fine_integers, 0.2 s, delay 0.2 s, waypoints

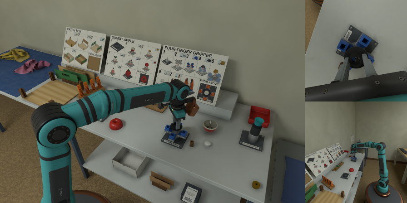R 545 466 105, 0 0 -100, -42 91 0, 33. Base. Camera 563 -353 891, -13 78 -61, 99 15 -3
54532,46622,10545,6752,-30625,33,3262,0,0,0

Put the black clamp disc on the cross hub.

54577,46649,9182,6755,-30661,28,2304,74,7,0
